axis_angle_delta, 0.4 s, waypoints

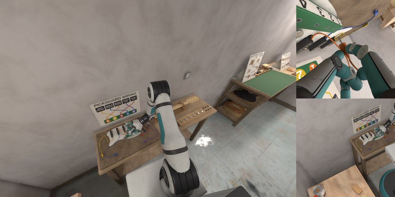R 505 146 935, -5 85 -53, -9 52 85, 38, tips 0 28 100, 11 -2 149, 16 21 108, -16 22 108, -11 -2 149. Base. Camera 21 154 1742, 69 -28 -67, -38 -93 0

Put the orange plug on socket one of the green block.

position: 0.0 0.3 -1.3; rotation: -0.35 0.70 -0.62 0.2; gripper: 3.7; thumb: 0.0 0.0 0.0; index: -1.4 0.2 -0.7; middle: 0.0 0.0 0.0; ring: 0.0 0.0 0.0; little: 1.3 0.1 -0.7
